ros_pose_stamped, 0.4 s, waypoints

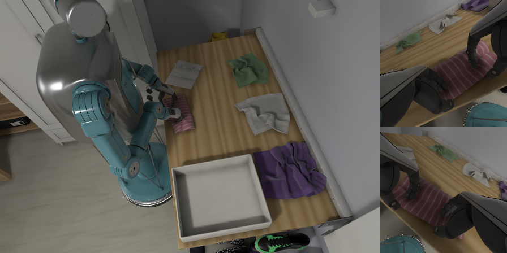R 259 -12 814, -21 23 -95, 98 8 -20, 35, tips 15 25 125, 21 69 125, 4 81 128. L 248 100 804, -21 -26 -94, -97 -9 24, 31, tips 15 -24 124, 21 -69 125, 4 -72 126. Base. Camera 328 -798 1915, 1 55 -84, 98 -18 -11
right_pose: {position: {x: 0.2590, y: -0.0119, z: 0.8142}, orientation: {x: -0.679, y: -0.718, z: -0.009, w: 0.156}}
right_gripper: {position: 0.0352}
right_thumb: {thumb_x: 0.0154, thumb_y: 0.0249, thumb_z: 0.1248}
right_index: {index_x: 0.0210, index_y: 0.0693, index_z: 0.1255}
right_middle: {middle_x: 0.0041, middle_y: 0.0810, middle_z: 0.1284}
left_pose: {position: {x: 0.2478, y: 0.0997, z: 0.8041}, orientation: {x: 0.737, y: -0.654, z: 0.008, w: 0.167}}
left_gripper: {position: 0.0314}
left_thumb: {thumb_x: 0.0152, thumb_y: -0.0243, thumb_z: 0.1241}
left_index: {index_x: 0.0211, index_y: -0.0692, index_z: 0.1253}
left_middle: {middle_x: 0.0037, middle_y: -0.0723, middle_z: 0.1261}
base: {forward: 0.0000, left: 0.0000, turn_left: 0.000}

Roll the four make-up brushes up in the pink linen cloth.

right_pose: {position: {x: 0.2467, y: -0.0136, z: 0.7996}, orientation: {x: -0.677, y: -0.715, z: 0.010, w: 0.173}}
right_gripper: {position: 0.0381}
right_thumb: {thumb_x: 0.0156, thumb_y: 0.0248, thumb_z: 0.1248}
right_index: {index_x: 0.0210, index_y: 0.0695, index_z: 0.1255}
right_middle: {middle_x: 0.0023, middle_y: 0.0851, middle_z: 0.1292}
left_pose: {position: {x: 0.2373, y: 0.1002, z: 0.8024}, orientation: {x: 0.737, y: -0.654, z: 0.006, w: 0.170}}
left_gripper: {position: 0.0308}
left_thumb: {thumb_x: 0.0154, thumb_y: -0.0242, thumb_z: 0.1242}
left_index: {index_x: 0.0211, index_y: -0.0694, index_z: 0.1253}
left_middle: {middle_x: 0.0048, middle_y: -0.0695, middle_z: 0.1259}
base: {forward: 0.0000, left: -0.0002, turn_left: 0.000}
